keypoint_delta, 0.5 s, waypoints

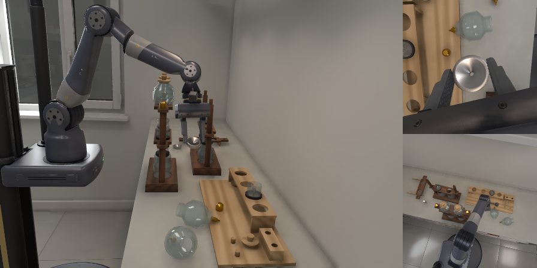R -9 307 988, 10 96 -27, -93 0 -36, 50. Base. Camera 1399, 2 28 96, 100 -5 0

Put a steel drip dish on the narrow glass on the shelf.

R513419667514495530556495487 B500500500
